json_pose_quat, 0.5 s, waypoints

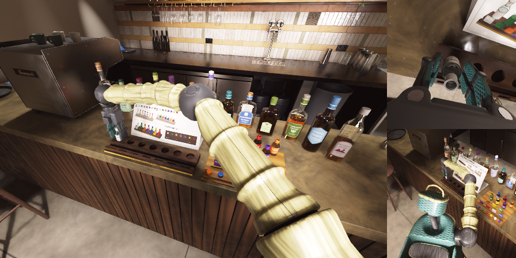R 921 172 67, 0 1 -100, -56 -83 0, 52. Base. Head -16 36. Camera 135 -24 615, 78 -22 -59, -27 -96 0
{"arm": {"position": [0.921, 0.172, 0.067], "rotation": [0.003, -0.955, 0.296, 0.003], "gripper": 0.052}, "base": [0.000, 0.000, 0.000], "head": [-0.274, 0.631]}

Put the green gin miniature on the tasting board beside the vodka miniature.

{"arm": {"position": [0.919, 0.170, 0.118], "rotation": [0.003, -0.954, 0.300, 0.002]}, "head": [-0.266, 0.631]}
